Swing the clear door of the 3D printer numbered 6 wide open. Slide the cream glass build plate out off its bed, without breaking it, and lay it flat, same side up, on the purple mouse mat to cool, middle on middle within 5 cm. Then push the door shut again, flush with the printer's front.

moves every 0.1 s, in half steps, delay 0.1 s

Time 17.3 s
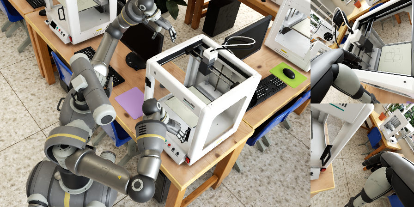C550 R538773435500600500600500492081t513490603i518589604m503590605r489590602l476588586e508746359 L526731548500600500400500508081t513510603i518411604m503411605r489410602l476412586e463749578

hold
R498494499 L497496501
R497484501e490486502 L496484500e498490499
R496470500499500497500e479472503 L493470501499500497500e494476499
R493458501e470458503 L491460500e489464499
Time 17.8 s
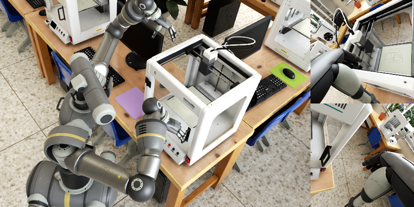C550 R538770435500600500600500492081t513490603i518589604m503590605r489590602l476588586e508745359 L526729548500600500400500508081t513510603i518411604m503411605r489410602l476412586e463748578

R493452501501500498500e467452503 L491452500e490454497
R500446500e467448503 L500446500e496448494
R503446499e470448505 L503446499e499448493
R500452500e475452505 L501454498501500498500e496454494
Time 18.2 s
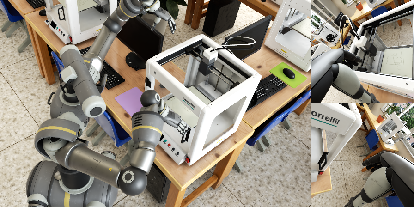C550 R537759435502600500600498492081t513490603i518589604m503590605r489590602l476588586e501735360 L524718548501600499400501508081t513510603i518411604m503411605r489410602l476412586e461738577

R500464500e478462504 L500464500501500498500e495464497
R503464499e478460504 L502462501e496460496
R503462499e478456504 L504462500e496456496
R500460500e479454505 L503460499e496456496
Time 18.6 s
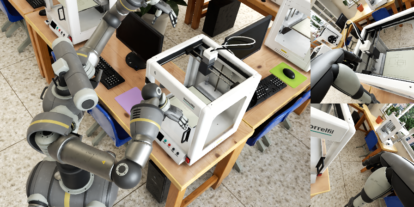C550 R538750435501600500600499492081t513490603i518589604m503590605r489590602l476588586e496726361 L525709548502600500400502508081t513510603i518411604m503411605r489410602l476412586e461729576

R502460501e482456504 L503460499e497456496
R504458500499500502500e484454505 L504456500499500502500e501454494
R503460499e487454504 L504458500e500452496
R503460499e487454503 L504458500502500501500e503456495
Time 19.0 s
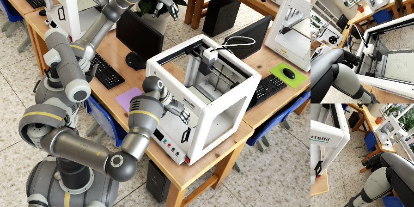C550 R538741435501600500600499492081t513490603i518589604m503590605r489590602l476588586e492716362 L525700548501600499400501508081t513510603i518411604m503411605r489410602l476412586e460719575

R502464501e492460503 L504464502502500501500e504464496
R502464501e495462502 L504466500e506466496
R504460500e496460500 L505460498e509462496
R503460499502500501500e497458501 L503458499e509462496
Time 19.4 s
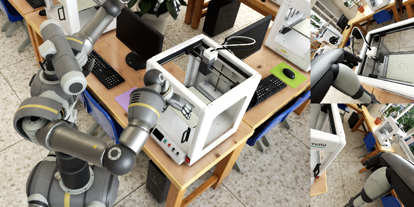C550 R539732435501600500600499492081t513490603i518589604m503590605r489590602l476588586e490704363 L526691548501600500400501508081t513510603i518411604m503411605r489410602l476412586e461709574

R500464500e500460500 L501462498e511468496
R500470500e503464499 L500470500499500502500e507472499
R502478501e503474499 L502480501e507482499
R500490500e503488499 L500490500e508496497
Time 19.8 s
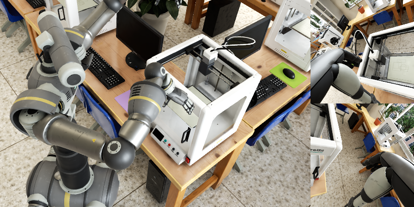C550 R539726436500600500600500492081t513490603i518589604m503590605r489590602l476588586e490698363 L526684548500600500400500509081t513510603i518411604m503411605r489410602l476412586e463704573

L500496500
hold
hold
hold
R500520496519510512500t500503501i500497501m500497500r500497500l500498501 L489554535521482499500t500497501i500503501m500503500r500503500l500502501
